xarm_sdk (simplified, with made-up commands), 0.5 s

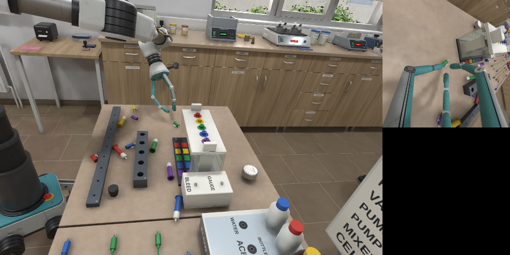R 615 -274 61, -1 -71 -71, -87 -33 35, 22, tips 0 -18 199, 15 9 200, -15 8 199. Base. Camera 151 -961 526, 54 63 -55, 80 -59 10
arm.set_servo_cartesian([614.7, -274.1, 60.7, 153.6, -37.8, -52.2])
arm.set_gripper_position(108)
arm.move_thumb(0.0, -17.7, 199.2)
arm.move_index(15.1, 9.0, 199.6)
arm.move_middle(-14.9, 8.4, 199.4)
base.move(0.0, 0.0, 0.0)

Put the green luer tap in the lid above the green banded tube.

arm.set_servo_cartesian([615.2, -306.4, 24.3, 154.0, -37.2, -53.0])
arm.set_gripper_position(110)
arm.move_thumb(0.0, -16.9, 199.7)
arm.move_index(15.6, 9.4, 199.5)
arm.move_middle(-14.7, 8.3, 199.4)
